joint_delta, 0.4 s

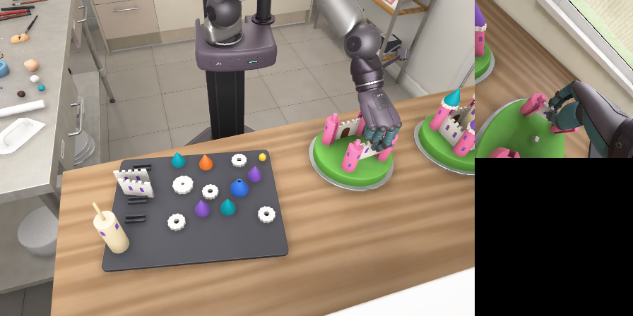R joints -36 38 -7 79 -13 24 25, 627 326 107, 5 2 -100, 96 28 6, 1, tips 16 37 124, 24 53 126, 7 53 126, -10 39 58, -22 42 51. Torso joints 658. Camera 1131 -51 678, -65 5 -76, 9 100 -1

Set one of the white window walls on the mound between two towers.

R495518491513497469510499t503520492i497490496m498490495r500500500l500500500
